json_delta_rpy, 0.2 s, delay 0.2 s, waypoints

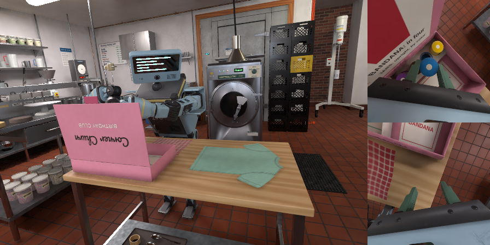R 421 -162 151, 17 11 -98, 53 -84 0, 60. L 712 -58 130, 29 -40 -87, -81 -59 0, 41. Base. Camera 1428 714 436, -90 -38 -24, -37 93 -7

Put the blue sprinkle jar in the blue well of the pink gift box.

{"right": {"position": {"x": -0.1, "y": -0.1, "z": -0.1}}, "left": {"position": {"x": 18.2, "y": -18.9, "z": -4.8}, "rotation": {"roll": 0.0, "pitch": 0.2, "yaw": 1.2}, "grip": 0.29}}
